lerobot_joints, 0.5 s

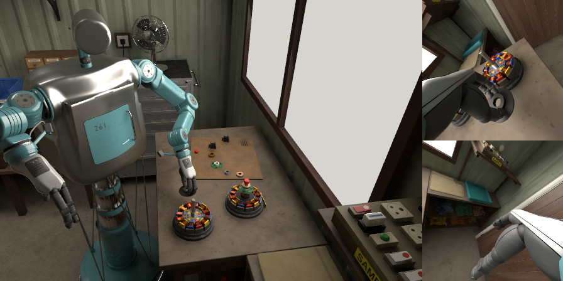R joints 59 65 -20 115 69 -99 31, 451 -374 437, 0 0 -100, 100 0 0, 96, tips 15 -12 123, 21 106 124, 4 106 125. L joints 17 47 -53 124 11 -63 47, 361 169 80, 0 0 -100, -95 31 0, 34, tips 15 -22 124, 24 -70 125, 7 -70 125. Torso joints 408. Base. Camera 1038 -567 960, -51 67 -54, 79 62 2
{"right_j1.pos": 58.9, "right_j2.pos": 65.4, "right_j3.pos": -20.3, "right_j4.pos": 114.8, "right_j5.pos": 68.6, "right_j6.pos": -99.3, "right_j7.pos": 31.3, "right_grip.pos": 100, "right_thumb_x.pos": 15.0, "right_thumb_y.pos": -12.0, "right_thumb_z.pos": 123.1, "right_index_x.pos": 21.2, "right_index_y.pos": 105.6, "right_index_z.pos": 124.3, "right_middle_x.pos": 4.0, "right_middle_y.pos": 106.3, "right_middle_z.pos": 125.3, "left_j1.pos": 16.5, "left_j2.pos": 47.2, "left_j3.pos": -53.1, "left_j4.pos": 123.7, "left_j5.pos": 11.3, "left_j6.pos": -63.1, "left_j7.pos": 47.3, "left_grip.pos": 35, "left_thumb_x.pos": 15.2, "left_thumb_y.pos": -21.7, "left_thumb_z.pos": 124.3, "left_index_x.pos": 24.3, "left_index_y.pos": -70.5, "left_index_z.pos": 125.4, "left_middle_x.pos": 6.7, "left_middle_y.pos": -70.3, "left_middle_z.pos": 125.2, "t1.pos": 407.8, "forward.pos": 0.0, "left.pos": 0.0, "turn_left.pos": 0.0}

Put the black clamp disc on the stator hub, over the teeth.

{"right_j1.pos": 58.8, "right_j2.pos": 65.4, "right_j3.pos": -20.3, "right_j4.pos": 114.8, "right_j5.pos": 68.6, "right_j6.pos": -99.2, "right_j7.pos": 31.3, "right_grip.pos": 100, "right_thumb_x.pos": 15.0, "right_thumb_y.pos": -12.0, "right_thumb_z.pos": 123.1, "right_index_x.pos": 21.2, "right_index_y.pos": 105.6, "right_index_z.pos": 124.3, "right_middle_x.pos": 4.0, "right_middle_y.pos": 106.3, "right_middle_z.pos": 125.3, "left_j1.pos": 33.2, "left_j2.pos": 35.5, "left_j3.pos": -51.1, "left_j4.pos": 122.2, "left_j5.pos": 22.4, "left_j6.pos": -80.5, "left_j7.pos": 42.5, "left_grip.pos": 20, "left_thumb_x.pos": 15.3, "left_thumb_y.pos": -28.7, "left_thumb_z.pos": 123.3, "left_index_x.pos": 23.8, "left_index_y.pos": -66.7, "left_index_z.pos": 124.7, "left_middle_x.pos": 6.7, "left_middle_y.pos": -67.6, "left_middle_z.pos": 124.9, "t1.pos": 408.1, "forward.pos": -0.1, "left.pos": 0.1, "turn_left.pos": 0.0}
